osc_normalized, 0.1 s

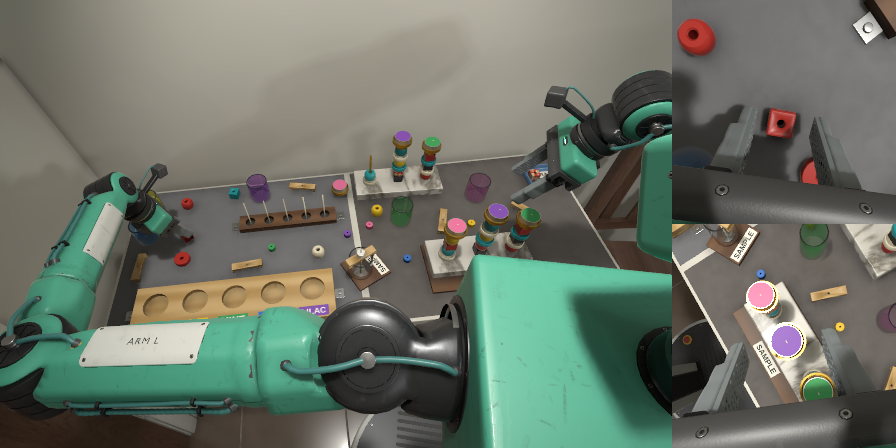R 440 15 269, 6 49 -87, 99 -13 0, 61. L 408 743 50, 31 -20 -93, -54 -84 0, 44. Base. Camera -59 250 788, 57 13 -81, 15 -99 -4

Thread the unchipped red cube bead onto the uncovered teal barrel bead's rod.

[0.000, 0.000, 0.000, 0.000, 0.000, 0.000, -0.10, 0.000, 0.001, -0.032, 0.000, 0.000, 0.000, 0.19, 0.000, 0.000, 0.000]
